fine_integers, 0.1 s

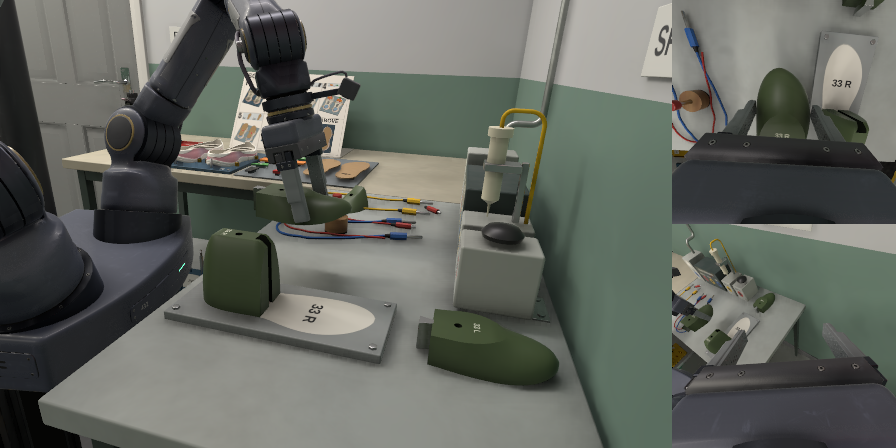R 341 -488 326, 77 35 -54, 40 -92 -3, 110. L 428 -47 111, 24 -6 -97, -21 -98 0, 79. Camera 498 -640 301, -5 94 -34, 100 7 3
34069,-48787,32611,-25346,-5028,-13698,11000,42810,-4726,11142,30673,-3312,3914,7884

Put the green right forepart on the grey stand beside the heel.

34101,-48828,32582,-25338,-5034,-13699,11000,44148,-9812,13474,30657,-3313,3944,6478
